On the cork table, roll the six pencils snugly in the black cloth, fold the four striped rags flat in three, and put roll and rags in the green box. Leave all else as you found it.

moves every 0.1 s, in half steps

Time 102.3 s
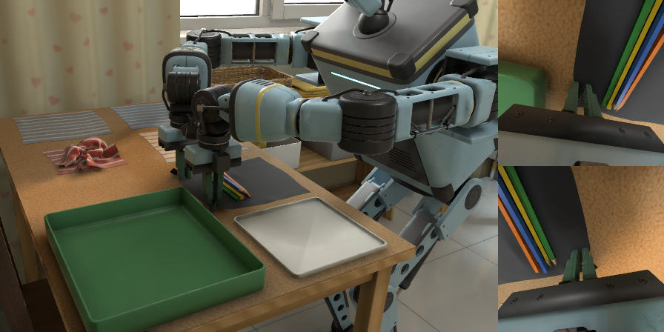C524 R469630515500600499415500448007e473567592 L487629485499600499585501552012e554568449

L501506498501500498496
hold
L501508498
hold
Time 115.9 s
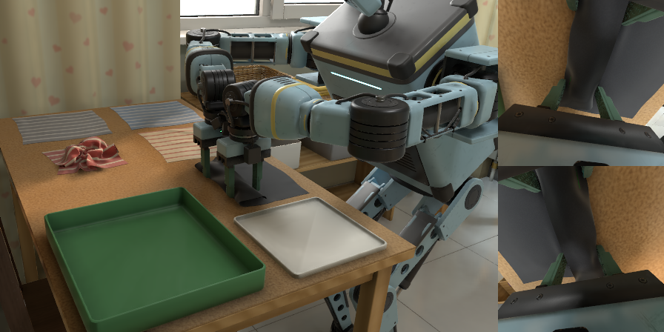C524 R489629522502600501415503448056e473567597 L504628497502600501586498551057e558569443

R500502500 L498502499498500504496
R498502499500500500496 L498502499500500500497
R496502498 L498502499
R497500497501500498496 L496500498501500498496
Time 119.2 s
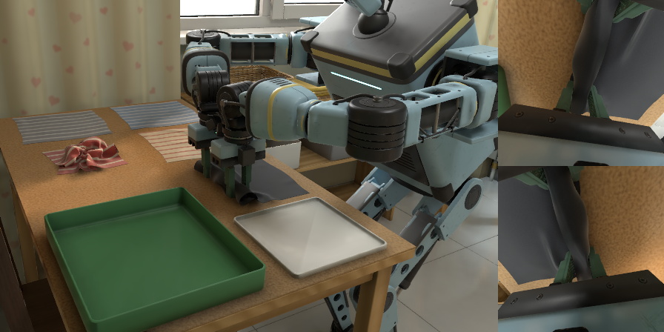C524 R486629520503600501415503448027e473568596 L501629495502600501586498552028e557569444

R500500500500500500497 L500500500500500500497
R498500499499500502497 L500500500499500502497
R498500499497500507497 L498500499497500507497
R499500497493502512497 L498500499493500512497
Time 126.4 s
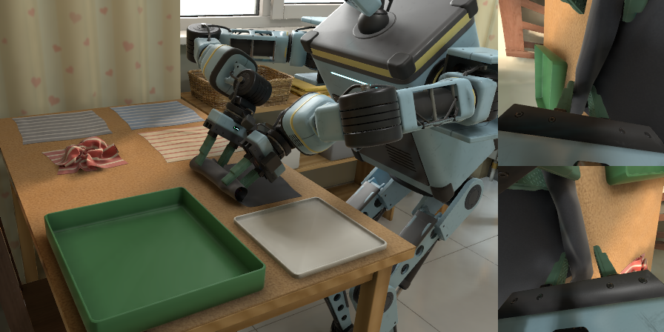C524 R482624518457586474426450455047e473564601 L495624492429556457548583529026e555565447

R504502502517498470500 L500498500500500500497
R502502501516500472500 L500498500500500500497
R502502501516500472500 L500500500500500500497
R504502500514500473500 L500500500500500500497
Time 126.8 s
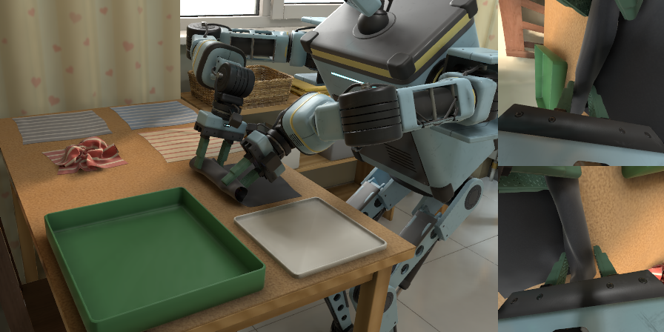C524 R483625518477596486418473450047e473564599 L495624492429556457548583529026e555565447

R502500501513500475500 L500500500500500500497
R501500503515500476500 L500500500502500501497
R502502501515500476500 L500500500502500501497
R502502501515500476500 L500500500500500500497
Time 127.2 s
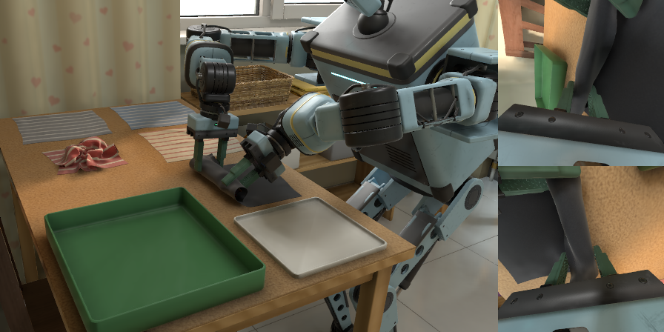C524 R483625518495600496415494448047e473565596 L495624491429556457548583529026e555565447

R501502503515500476500e503500479 L500500500500500500497
R502502501514500478500
R502502501513500480500
R502502501513500480500 L500500500
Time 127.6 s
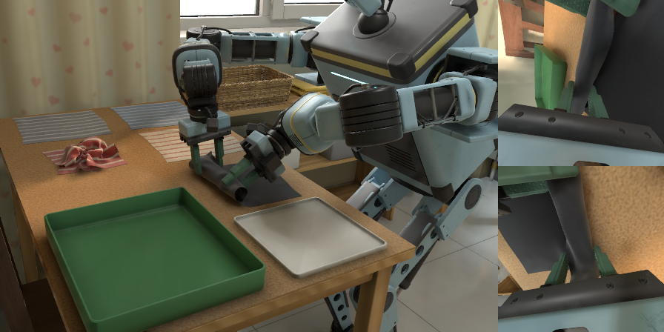C524 R484625518510599506415512449047e473566592 L495624492429556457548583529026e555565447

R502500501511500481500
R502500501508500486500
hold
hold
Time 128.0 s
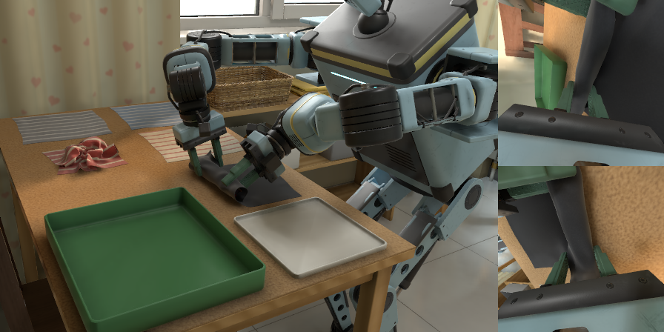C524 R484625518522597513417526450047e474567589 L495624492429556457548583529026e555565447

hold
R497502501495500507500
R498504499493500512500
R498504499492500514500
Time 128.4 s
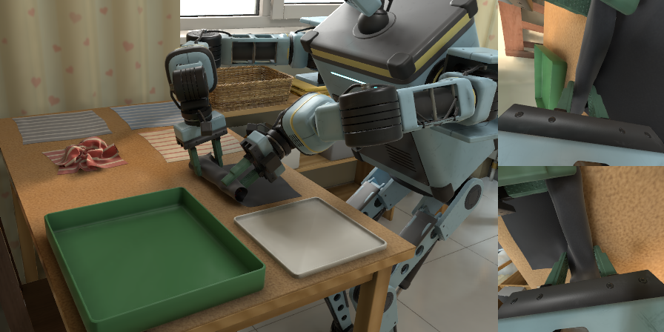C524 R484626519518598511416521450047e474567590 L495624492429556457548583529026e555565447

R501504498492500514497
R498502499493500512496
R498502499493500510500
R498502499493500510500
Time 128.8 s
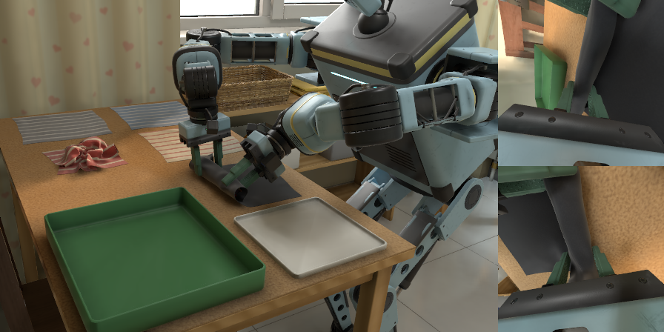C524 R483626518509599505415510449043e473566593 L495624492429556457548583529026e555565447

R500502500493500510497
R498502499497500507500
R498502499498500504497
hold
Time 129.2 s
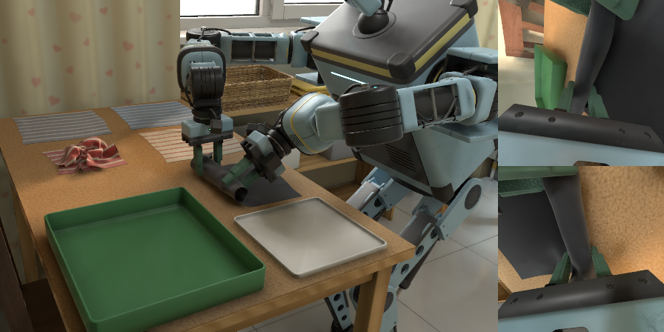C524 R483627518503600502414504448037e473566594 L495624492429556457548583529026e555565447

R500500500500500500497
R502500501
R502500501501500498497
hold
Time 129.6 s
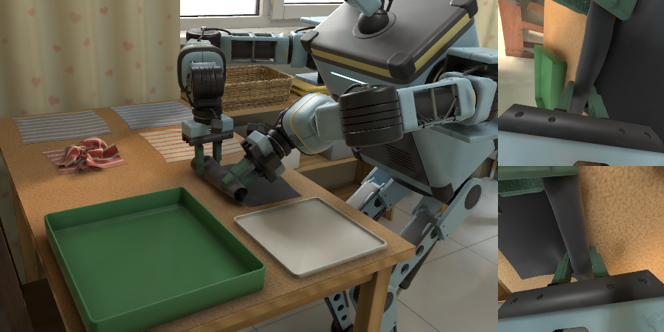C524 R483627518503600502414504448031e473566594 L495624492429556457548583529026e555565447

R500502500501500498497 L500500500500500500500
Re500492500
R502500501
hold
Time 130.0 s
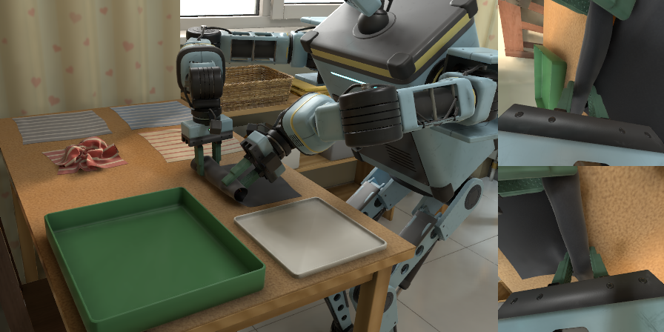C524 R483627518504600502414505449030e473565594 L495624492429557457549582529026e555565447

hold
R500500500
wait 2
R505500502500500500512
R508500506500500500525
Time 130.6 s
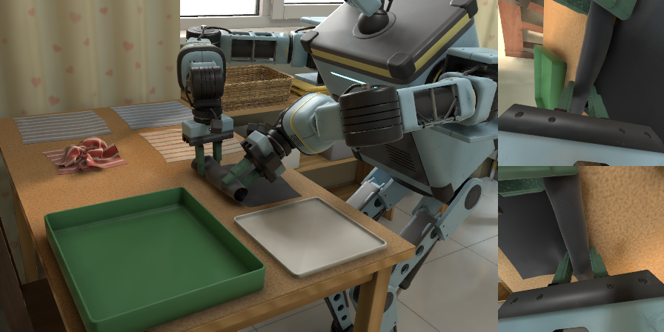C524 R484627519504600502414505449030e473565594 L495624492429557457549582529026e555565447

R508500506
R507500503500498500531
R507500503
R504496502501498498525
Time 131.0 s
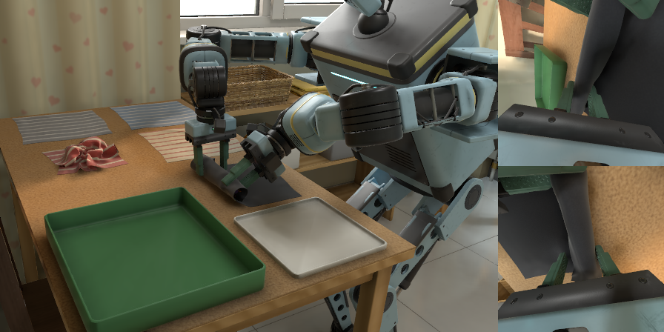C524 R485627519504600502415505448060e473565595 L495624491429556457548583529026e555565447

R500488500502500496500
R498478499502500496500
R498468499505500493500
R496460498506500492500
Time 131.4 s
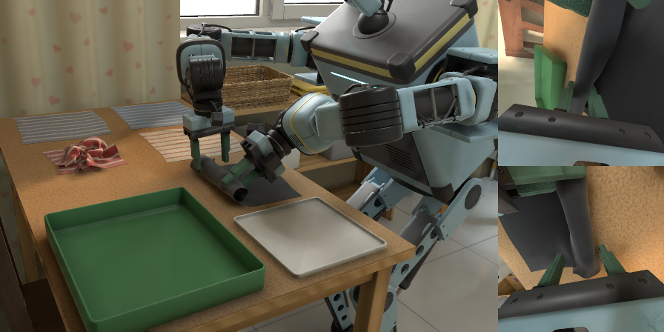C524 R485621519508600505415510448064e473564594 L495624492429556457548583529026e555565447

R495464496505500493500
R495474498502500495497
R495488498502500496500
R491496496501500498497
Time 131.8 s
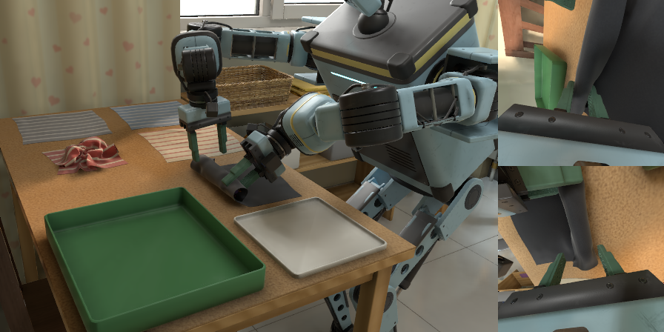C524 R483616519512599507415513449058e473562593 L495624492429556457548583529026e555565447

R492500494
R492502494500500500497
R493502495
R496502498500500500497
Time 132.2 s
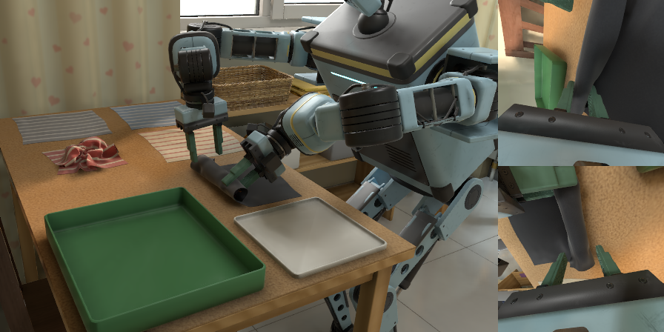C524 R482617517512599507415514449055e474562591 L495624492429557457548583529026e555565447

hold
R500500500500500500497
R500500500
R499504502499500502497
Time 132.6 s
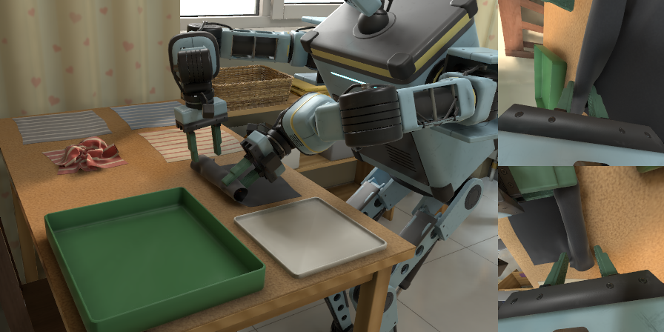C524 R482617517512599507415514449049e474562591 L495624492429557457548583529026e555565447

R496508505498500504500
R496510505498500505497
R497510503
R499512502498500504500
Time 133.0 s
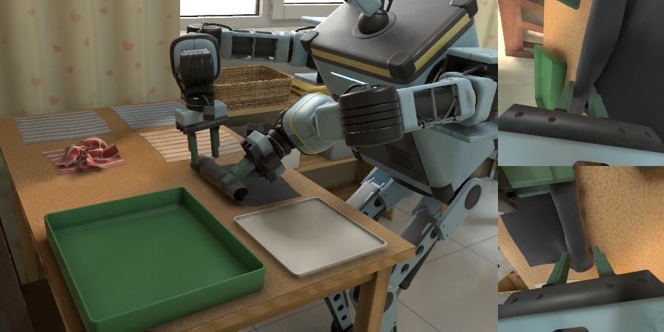C524 R481619518509599505415511448043e473563593 L495624492429556457548583529026e555565447

R499514502
R500514500499500502500
R500514500499500502500
R502514501
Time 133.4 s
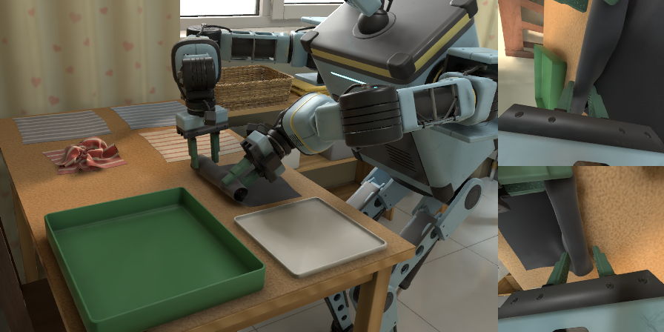C524 R481622518507600505415509448043e473564593 L495624492429557457548583529026e555565447

R502516501497500501500e499502502
R502516501e499500502
R500512500499500502500
R499510502
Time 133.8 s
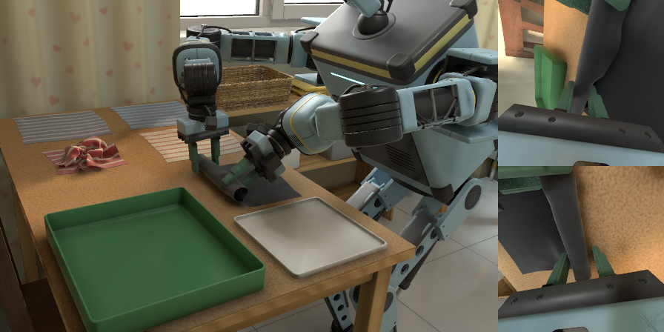C524 R481625519506600504415507448043e473565594 L495624492429556457548583529026e555565447

R502510501
R502508501
R502506501499500502497
R502502501
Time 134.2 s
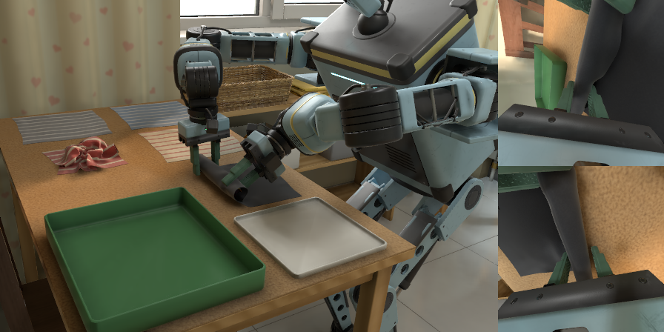C524 R482627519505600503415506448040e473565594 L495624492429556457548583529026e555565447

R502500501500500500497
R504500502
R504500502500500500497
hold
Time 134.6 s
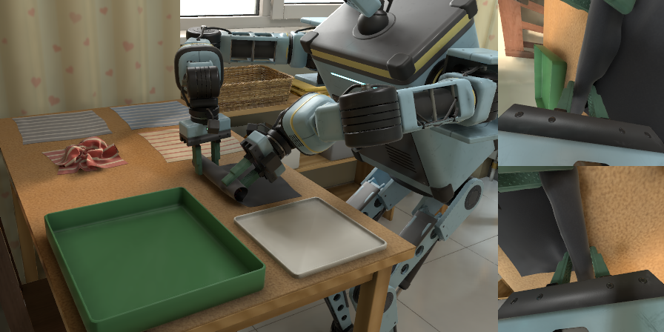C524 R482627519506600504415507448034e473565594 L495624492429557457548582529026e555565447

R500500500500500500497
hold
R500500500500500500497
R502500501
hold
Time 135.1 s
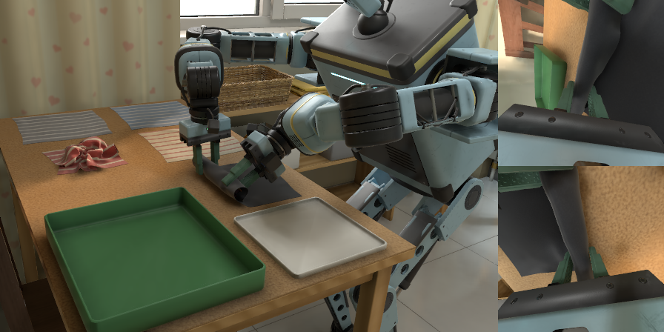C524 R482627519505600504415506448031e473565594 L495624492429557457548582529026e555565447

hold
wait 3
L498498499500500500505
L498496499500500500510
L498496499
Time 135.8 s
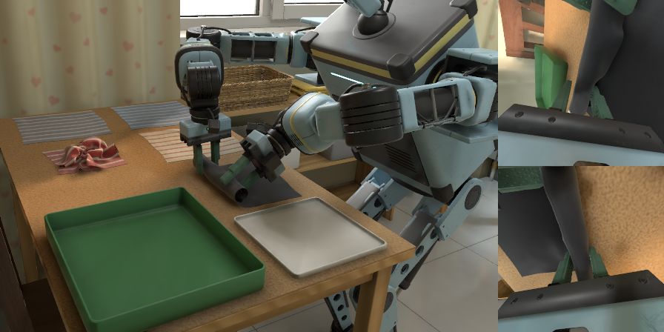C524 R482627519505600503415506448030e473565594 L495623491429556457548583529036e555565447

L500498500500500500503
L502496501501500498500
L505494502502500495500
L507494503507500490500
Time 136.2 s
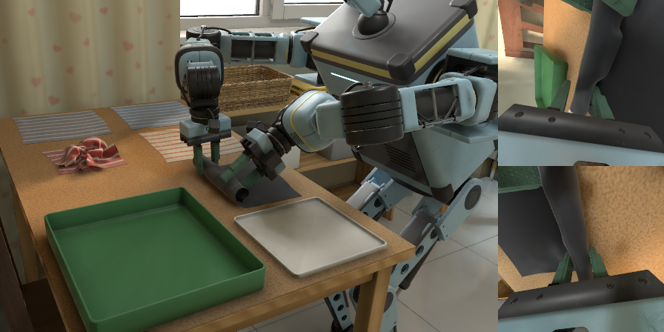C524 R482627519506600503415507448030e473565594 L495622492430558458550581530039e556564446

L507494503508500486504
L507494505510500482500
L507496505510500482500
L507498503512500481500
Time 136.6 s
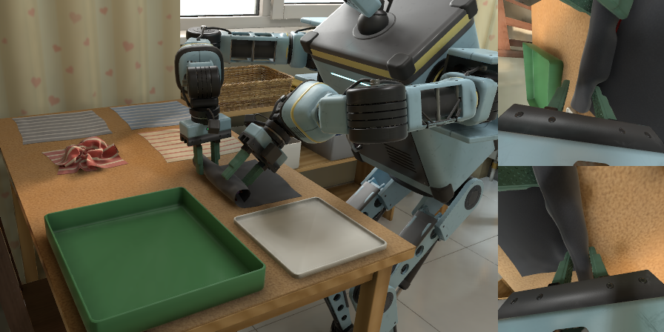C524 R482627519506600503415507448030e473565594 L497621493438569462559573535043e557563445

L505500502513500480504
R500502500 L502500501514500478500e507490494
R500504500500500500497 L502502501513500475500
R500506500 L502500501516500474500
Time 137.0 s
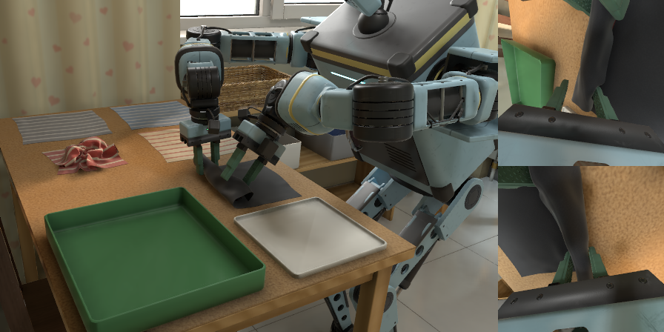C524 R482627519505600503415506448029e473565594 L498621493450581470570558542047e559561443

L504502502516500472500
R500504500 L502502501516500472500
L501502503516500472503
R499504502 L500502500516500472500
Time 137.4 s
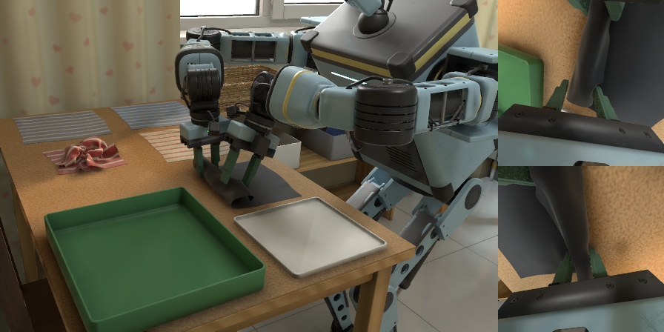C524 R483628519506600503415507448029e473566594 L498622493468593481580537548047e560562442

R497504501 L500502500516500472500
R500504500 L498504499517500470500
R500504500 L498504499517500470497
R500504500 L498504499516500472500e491508511
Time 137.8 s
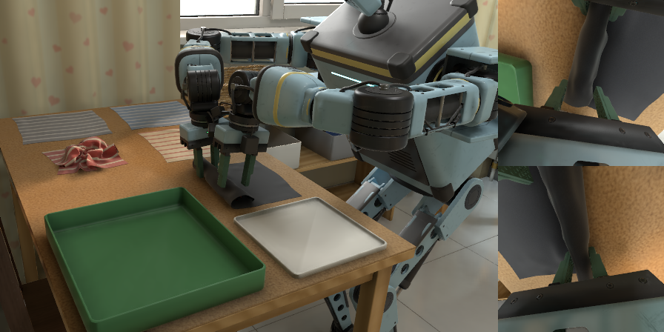C524 R483629519506600503415507448029e473566594 L498622493490599493585512551049e558564443

L498504499516500474497
R500502500 L498504499512500481500
L498506499507500488500
L499506497
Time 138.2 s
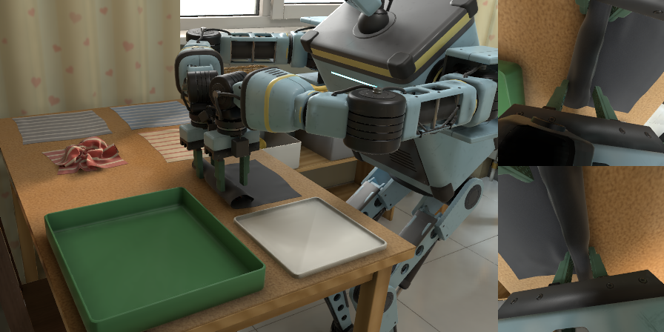C524 R482629519506600504415507448029e473567594 L497623493504600502586495551046e556566446

L498508499501498498500
L500510500
L500512500500500500500
L500512500
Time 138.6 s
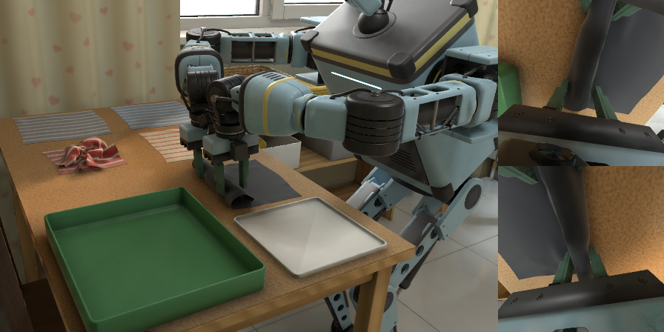C524 R482629519506600504415507448029e473567594 L497625493505600503585494552046e556568446

L502514501500500500497
L502514501
L502514501
hold
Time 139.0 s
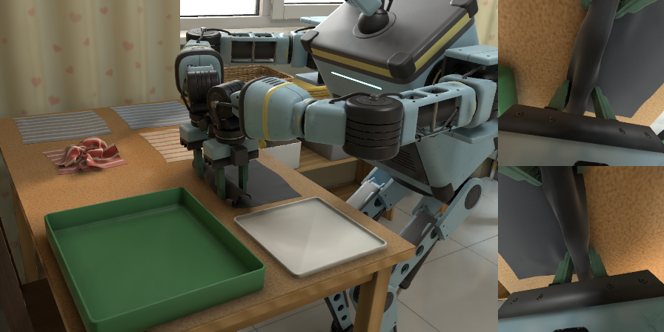C524 R482629519506600504415507448029e473567594 L498628493505600503585494552043e556569446

L500504500
hold
hold
hold
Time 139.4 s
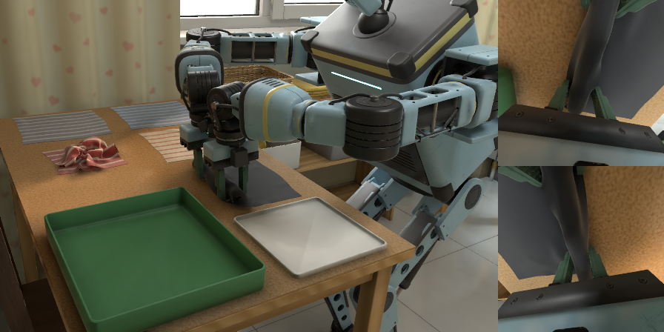C524 R482629519506600504415507448029e473567594 L498629493505600503585494552043e556570446

hold
hold
hold
hold
hold
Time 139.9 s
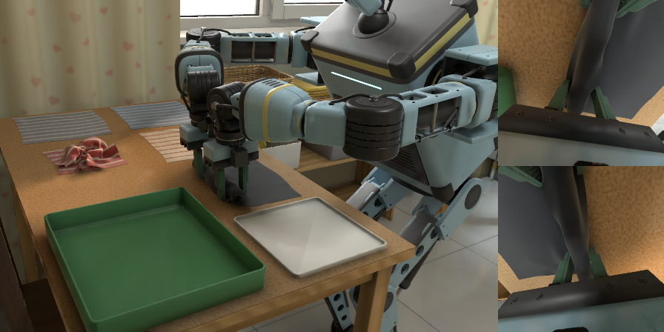C524 R482629519506600504415507448029e473567594 L498629493505600503585494552043e556570446

hold
R498500499 L498496499500500500504
R498496499 L496494498500500500505
L496492498
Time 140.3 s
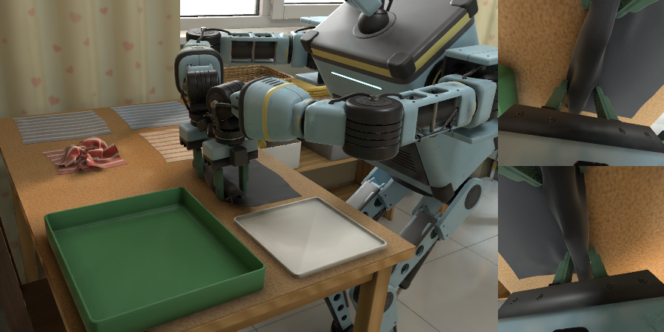C524 R482629519506600504415507448029e473566594 L497628493505600503585494552048e556569446

R499496497 L496494498
R497494497 L495494498
R495494498 L495496498
R495496498 L495496496
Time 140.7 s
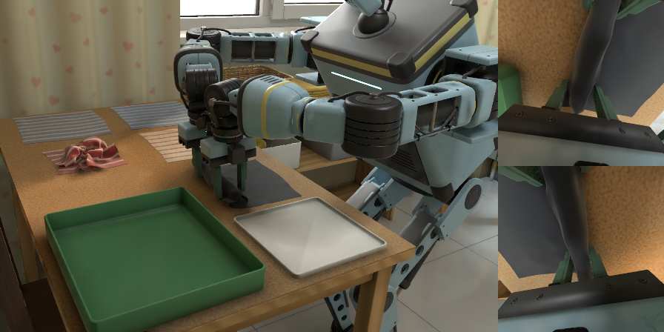C524 R481628519505600504415507448029e473566594 L496627492505600503585494552048e556569446

R495496496 L495498496
R495496496 L495498498
R495498498 L495498498
R496498498
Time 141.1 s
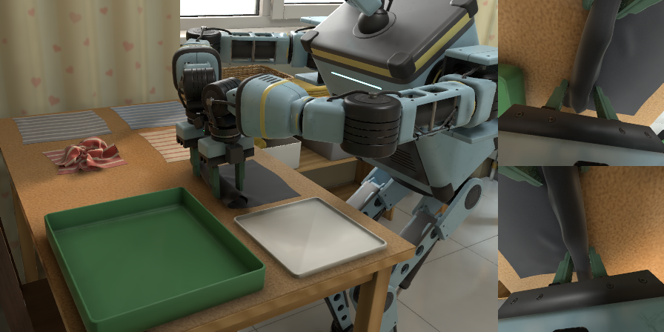C524 R480628518505600504415507448029e473566593 L495626491505600503585494552048e556569447

hold
hold
hold
hold
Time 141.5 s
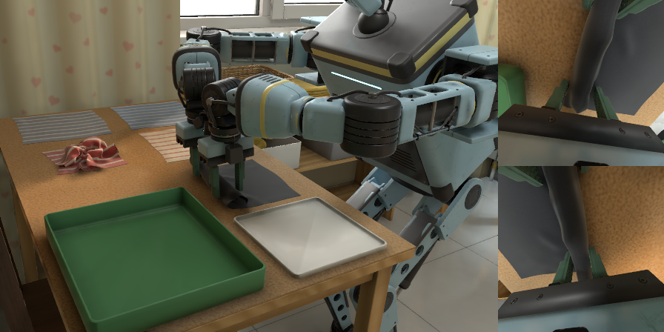C524 R480627518505600504415507448029e473566593 L495626491505600503585494552048e556569447

hold
hold
hold
hold
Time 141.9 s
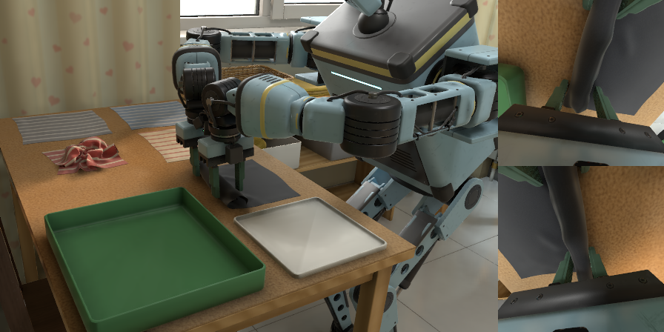C524 R480627518505600504415507448029e473566593 L495626491505600503585494552048e556569447

hold
hold
hold
hold
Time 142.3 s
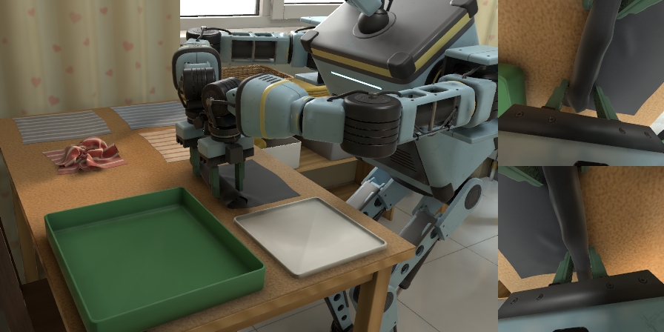C524 R480627518505600504415507448029e473566593 L495626491505600503585494552048e556569447

hold
hold
hold
hold
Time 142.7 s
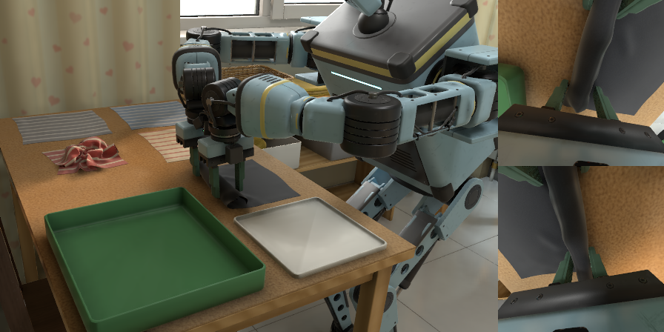C524 R480627518505600504415507448029e473566593 L495626491505600503585494552048e556569447

hold
hold
hold
hold
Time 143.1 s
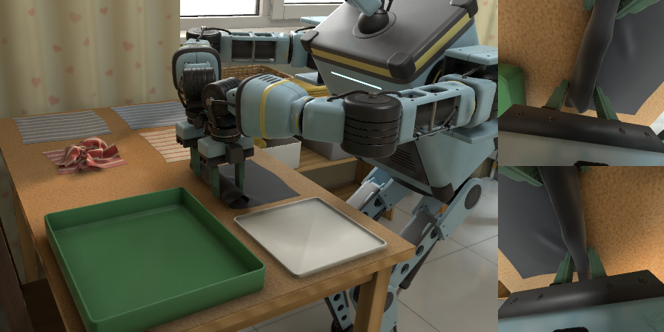C524 R480627518505600504415507448027e473566593 L495626491505600503585494552048e556569447

hold
hold
hold
hold
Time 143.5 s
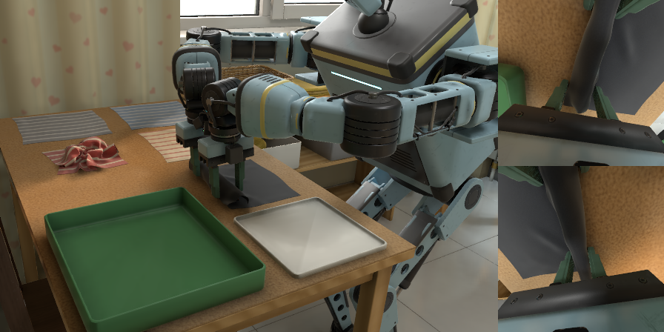C524 R480627518505600504415507448027e473566593 L495626491505600503585494552048e556569447

hold
hold
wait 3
R498502499 L500504500499500502505
hold
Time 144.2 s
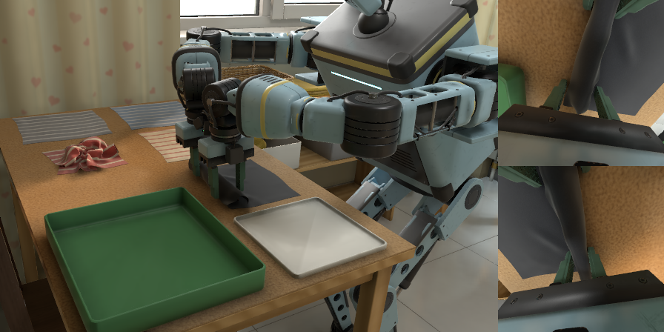C524 R480628518506600504415507448027e473566593 L495627492504600503586495552053e556569447

hold
hold
hold
hold
